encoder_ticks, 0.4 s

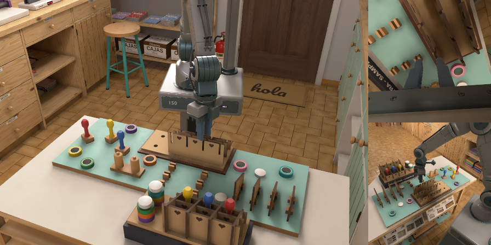R joints -1 24 14 110 -8 47 -35, 519 94 952, 0 0 -100, -81 59 0, 24. Torso joints 506. Base. Camera 1424 162 1592, -83 -12 -55, -14 99 0
2041,2325,2203,3297,1958,2577,1645,24,506,0,0,2048

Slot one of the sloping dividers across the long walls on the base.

1957,2370,2158,3215,1976,2612,1870,24,506,0,0,2048
